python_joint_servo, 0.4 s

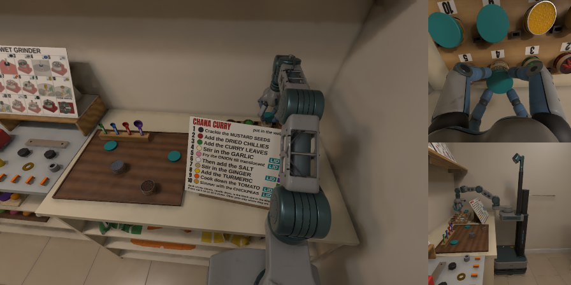R joints 5 -3 50 51 1 73 -45, 761 -28 963, 9 -1 -100, 73 68 6, 52, tips 0 -35 156, 36 0 157, 0 36 157, -35 0 157. Torso joints 595. Base. Head 5 48. Camera 19 170 1566, 67 6 -74, 9 -100 0
arm.servo_j([0.080, -0.055, 0.879, 0.899, 0.010, 1.274, -0.777])
arm.gripper.move(0.052)
arm.move_thumb(0.000, -0.035, 0.156)
arm.move_index(0.036, 0.000, 0.157)
arm.move_middle(0.000, 0.036, 0.157)
arm.move_ring(-0.035, 0.000, 0.157)
torso.move(0.595)
base.move(0.000, 0.000, 0.000)
head.move(0.089, 0.837)

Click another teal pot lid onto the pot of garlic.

arm.servo_j([0.086, -0.055, 0.864, 0.953, -0.007, 1.235, -0.766])
arm.gripper.move(0.037)
arm.move_thumb(0.000, -0.030, 0.155)
arm.move_index(0.025, 0.000, 0.153)
arm.move_middle(0.001, 0.024, 0.153)
arm.move_ring(-0.026, 0.000, 0.154)
head.move(0.087, 0.836)
